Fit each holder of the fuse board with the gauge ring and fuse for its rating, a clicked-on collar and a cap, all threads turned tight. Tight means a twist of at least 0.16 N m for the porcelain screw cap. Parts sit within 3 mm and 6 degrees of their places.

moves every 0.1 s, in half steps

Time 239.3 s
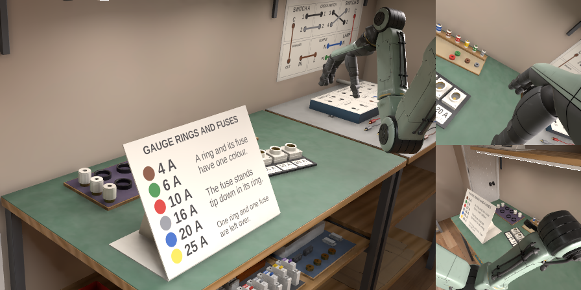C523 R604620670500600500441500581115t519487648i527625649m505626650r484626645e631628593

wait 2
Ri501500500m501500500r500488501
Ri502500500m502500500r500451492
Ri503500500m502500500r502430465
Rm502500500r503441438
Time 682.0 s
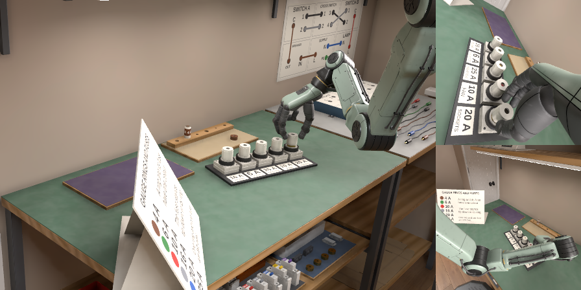C523 R572660664500600500401500489036t520528649i531584650m508584650r487548580e612626591

hold
Rt500502500i500499500m500499500
R500500500500502500500t500505500i500496500m500495500
Rt500506500i500495500
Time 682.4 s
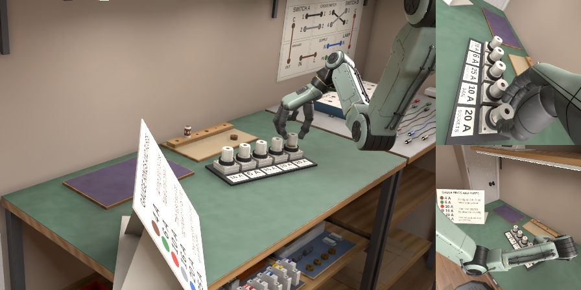C523 R572660664500600500401500490031t520531649i531581650m508581650r487548580e612626591

R500500500500502500500t500505500i500495500m500495500
R499500498500504500500t500500499i500495500m500495500
R499500498500506500500t500502500i500499500m500499500
R500500500500514500500t501509498i499498499m500497498r500500499
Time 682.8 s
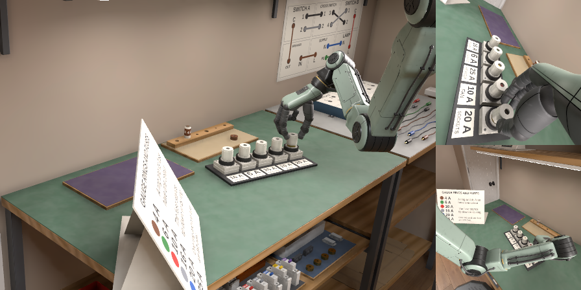C523 R572660664500600500400500494028t519531649i531578650m508578650r487548580e612627590

R502500499500526500500t502518496i499495498m500494497r500500496
R502500499500544500500t502522494i499492498m499492497
R499500498500560500500m499491497r500500496
R497500500502566499500i499491498r500500497
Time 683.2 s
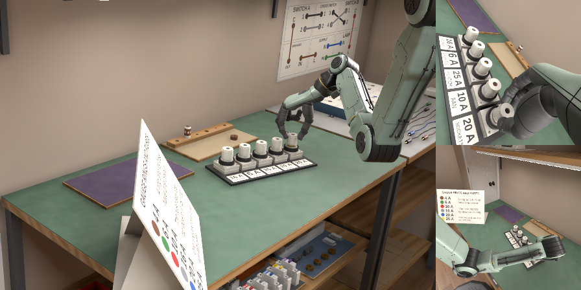C523 R572660664500600500405500531025t519534649i531578650m508578650r487548575e613630581

R498500501502568499500r500500497
R498500501500568500500r500501497
R498500501501568502500r500501497
R500500500502568499500
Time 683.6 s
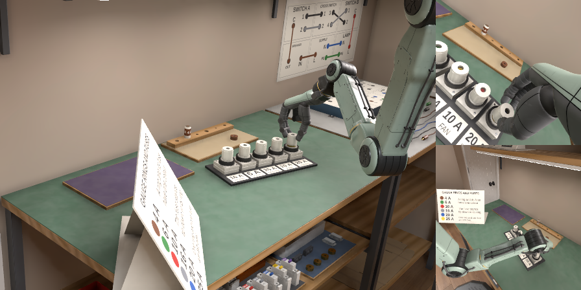C523 R572660664499600500434500575024t519534649i531577650m508577650r487549571e613634569

R500500500502568499500t504520495r500501497
R498500501502568499500
R500500500502566499500
R500500500500564500500t503520494r500501498
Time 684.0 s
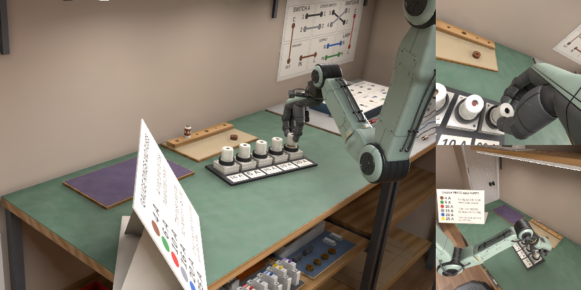C523 R572660664500600500479500598024t520534649i531578650m508577650r487550569e612635561

R498500501500564500500
R498500501500566500500
R501500502500568500500
R501500502499568498500
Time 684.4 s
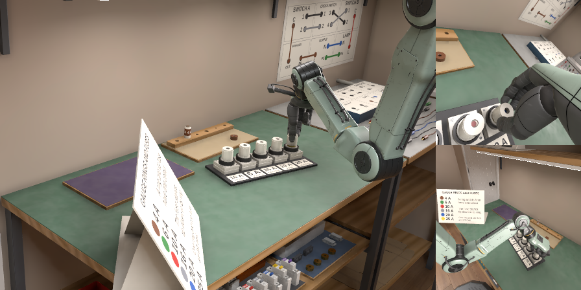C523 R572660664499600501530500595024t520534649i531577650m508577650r487551567e608635563

R501500502499568498500
R501500502499568498500
R501498502499566498500
R501498502499546498500
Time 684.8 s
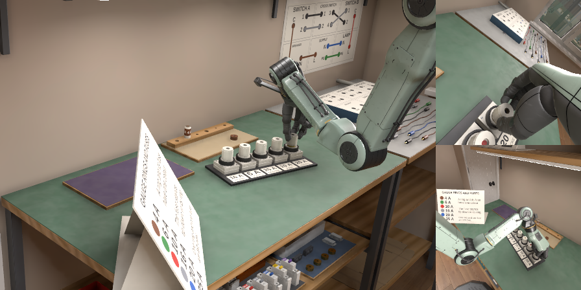C523 R572660664500600501572499570024t520534649i531577650m508577650r487551567e600632572

hold
hold
Rt502517495m500493497r500501500
R501500502498498501500t501507498i499497499m500497499
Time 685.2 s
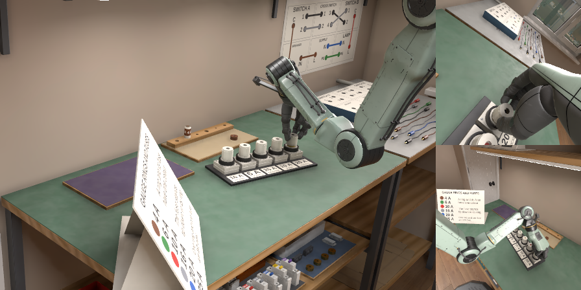C523 R572660664500600501574499567025t520533649i531577650m508577650r487551567e598631573

R501500502498492501500t499500500i500501500m500501500r500499500
R503498500498484501500t500499500r500499500
R502498499500462500500i500501500m500501500
R500500500500440500500i500501500m500501500
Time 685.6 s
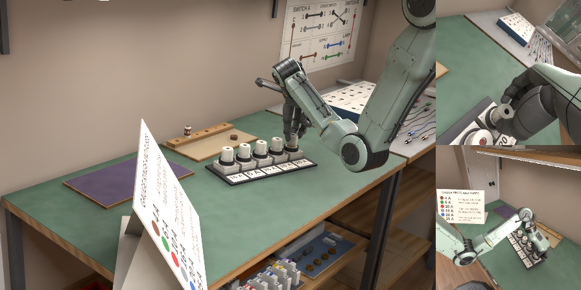C523 R572660664500600500558500582029t520531649i531579650m508579650r487551567e601632571

R502500499500430500500t500499500i500503500m500503500
R502502499500428500500t499497500i500505500m500506500r500499502
R500502500500428500500t499497499m500505500r500499506
R500500500500430500500t499498500m500502500r500497508
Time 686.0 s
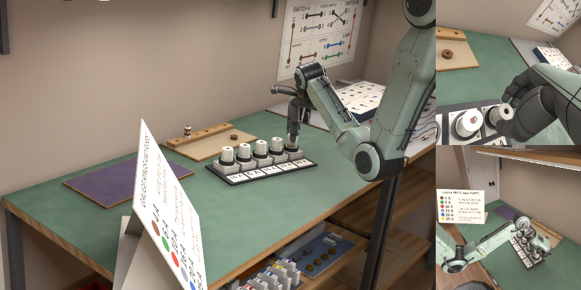C523 R572660664501600500514500599036t520528649i531583650m508584650r487550570e609635563

R500500500501432502500r500498507
R499500498500432503500t500501500r500500506
R499500498498432501500r500501504
R500500500500432500500
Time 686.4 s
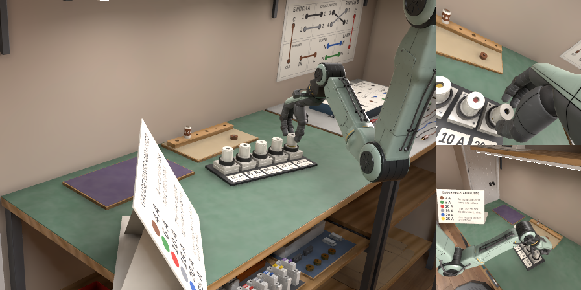C523 R572660664501600500462500593036t519528649i531584650m508584650r487548578e612635563

R500502500501432502500
R500502500500430503500r500500501
R501500502498430501500
R501498502498430501500m501500500
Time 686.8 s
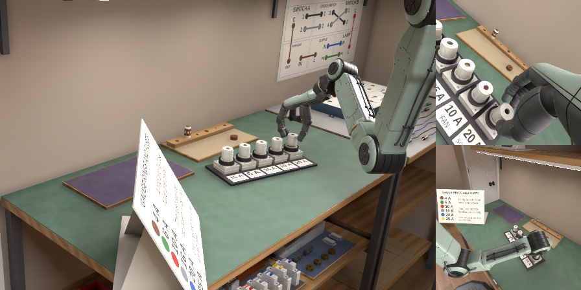C523 R572660664500600501416499555036t520529649i531584650m508583650r487549580e613633571

R500500500498430501500
R500500500497430500500
R500500500499430498500
R500500500500432500500
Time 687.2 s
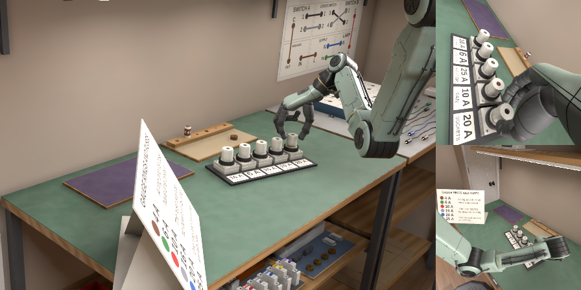C523 R572660664500600501400500504036t520529649i531584650m509583650r487549580e613629585

R500498500498454501500
R500498500
R500500497499498498500
R500500497
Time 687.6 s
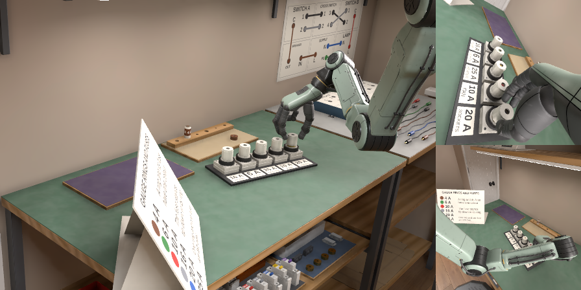C523 R572660664500600500401500490036t520529649i531584650m509583650r487549580e612626591

Rt500501500i500499500m500499500
Rt500504500i500495500m500495500
Rt500505500
Ri500495500m500495500
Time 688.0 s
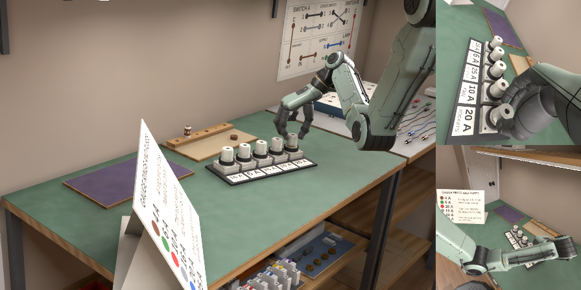C523 R572660664500600500401500490029t520531649i531580650m509579650r487549580e612626591

R500500500500502500500t500499500i500494500m500495500
R500500500500504500500i500494500m499500500
R500500500500504500500t500507499i499498499m499497499r500500499
R500500500500512500500t501515497i499496498m499495498r500500497
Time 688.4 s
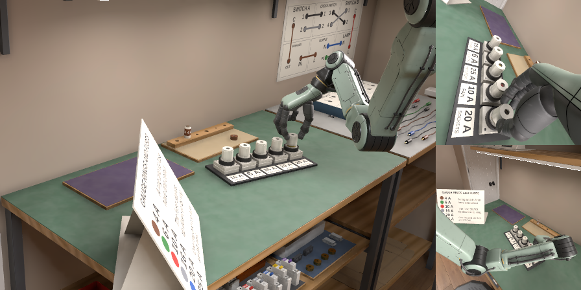C523 R572660664500600500400500493027t519531649i531577650m508578650r487549579e612627590

R502500499500524500500t502518496i499495498m500493497r500500496
R500500500500540500500t502514496
R498500501500558500500t502514496i499493498m500493497r500500497
R499500498500568500500t501515496r500500497
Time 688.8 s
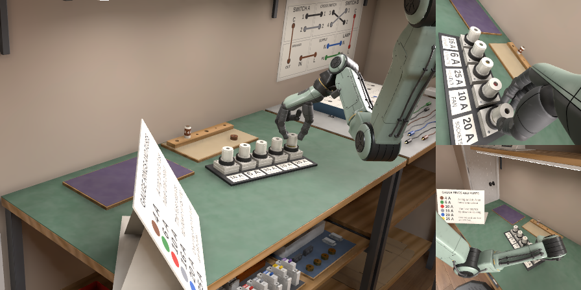C523 R572660664500600499404500529025t520533648i531577650m508577650r487549575e613630582

R499500498501568502500t501517496i498492498m500492498r500500497
R500500500503568500500t502519495i498491497m500491497r500501497
R500500500502568499500t502520495r500501497
R500500500502568499500r500501497
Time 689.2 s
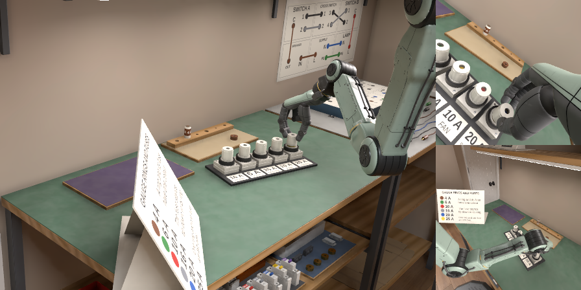C523 R572660664500600500432500573025t520533648i531577650m508577650r487550571e613634569

R500500500500568500500r500501497
R500500500500566500500
R500500500502564499500
R500500500502566499500i499490498r500501499
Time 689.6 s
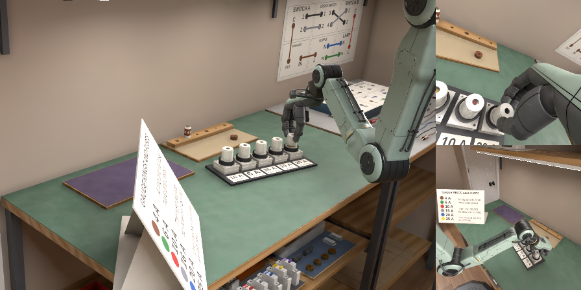C523 R572660664500600500476500597025t520534649i531577650m508578650r487551568e612635562

R500500500500566500500
R501500502500566500500
R501500502500566500500
R500500500500568500500
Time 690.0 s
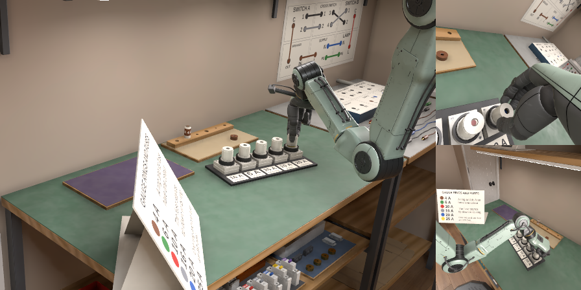C523 R572660664500600500521500598025t520533649i532577650m508577650r487551568e608635563

R500500500499568498500
R501500502499568498500
R501500502500568500500
R500500500500550500500
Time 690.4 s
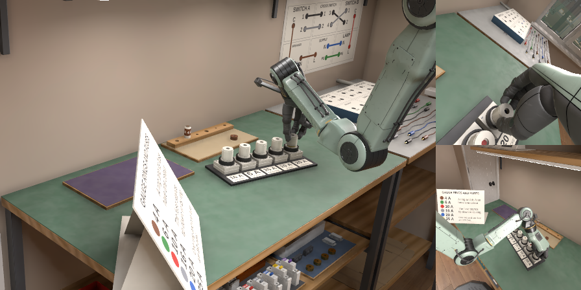C523 R572660664500600501571499571025t520533649i532577650m508577650r487551568e600632571

R501498502499522498500
hold
hold
Rt501514497i498494498m499494498
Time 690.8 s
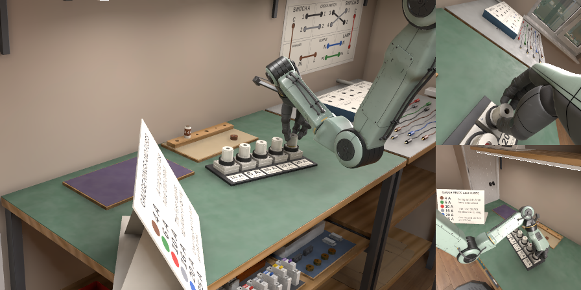C523 R572660664500600500575499567025t520533649i532577650m508577650r487551568e598631574

R503500500500496500500t500504499i500498499m500498499
R503500500500492500500t500499500i500501500m500501500
R502500499500484500500
R500500500500462500500i500501500m500501500
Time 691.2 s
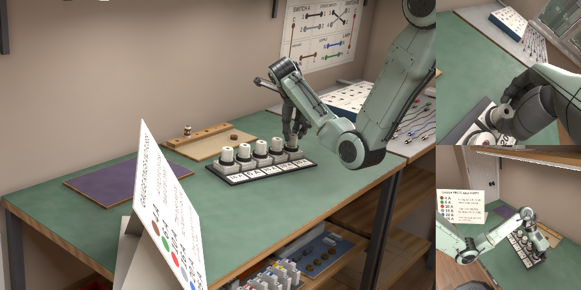C523 R572660664501600500567499574028t520531649i532578650m508578650r487551568e600631572

R500500500498440501500t499500500i500501500m500501500
R502500499500430500500t499497500i500503500m500504500
R500500500501428502500t499495500i500506500m500506500r500499504
R500500500501428502500r500499506
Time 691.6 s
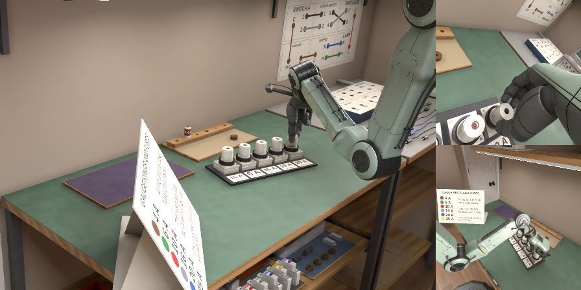C523 R572660664500600500521500598037t519527649i532583650m508583650r487551570e607634565

R500500500501428502500t500500499i499503500m500502500r500499506
R500500500501430502500t500502500i499500500r500499506
R500498500501432502500r500499505
R500500500500434500500t500501500r500499505
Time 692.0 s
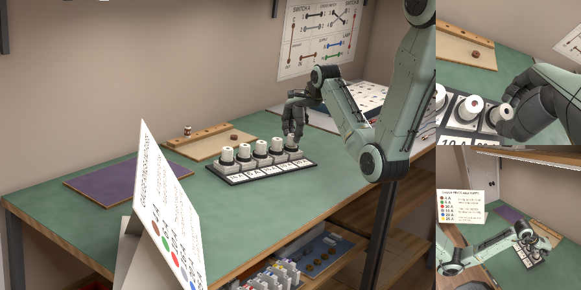C523 R572660664501600500468500595037t519528649i531584650m508584650r487549578e612635562

R500500500498434501500r500499503
R500500500500432503500
R500500500500430503500
R500500500500430500500
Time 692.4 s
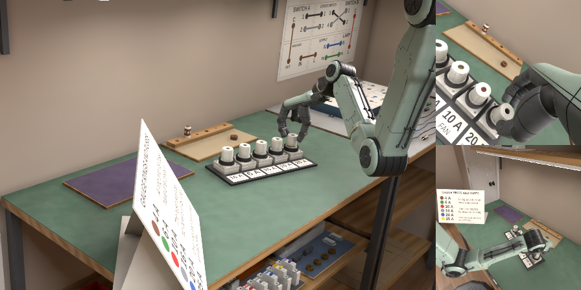C523 R572660664500600501424500565036t519529649i531584650m508584650r487548580e613634568

R500498500500430500500
R500500500498430501500
R500500500497430500500
R500500500497430500500
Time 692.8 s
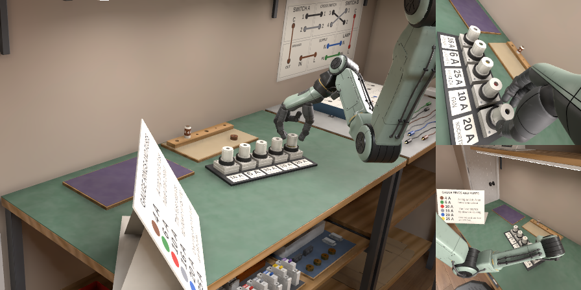C523 R572660664500600501401500517036t519529649i531584650m508584650r487548580e613630581

R501498502498432501500
R500498500500454500500
hold
R499500498
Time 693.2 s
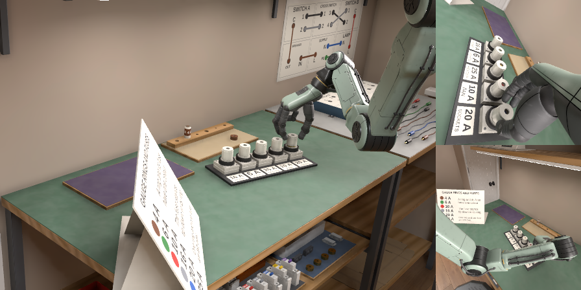C523 R572660664500600501401500489036t519529649i531584650m508584650r487548580e612627590

hold
Rt500501500i500498500m500499500
Rt500504500i500495500m500495500
Rt500505500i500494500m500495500
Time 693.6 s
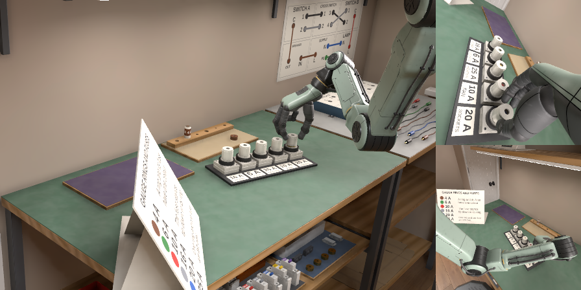C523 R572660664500600500401500490031t519530649i531580650m508581650r487548580e612626590

Ri500494500m500495500
Rt500499500i500494500m500495500
R500500500500502500500t500501500i500498500m500499500
R500500500500506500500t501508498i499496498m500497498r500500499
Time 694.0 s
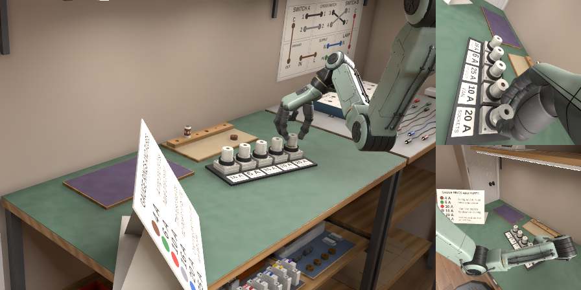C523 R571660664500600500400500490029t519530649i531577651m508578651r487548580e612627590

R502500499500514500500t502516496i499493497m500495497r500500496
R502500499500522500500t502522494i499490497m500492497
R500500500500540500500t502520495r500500496
R498500501500558500500t503519495m499491497r500500497
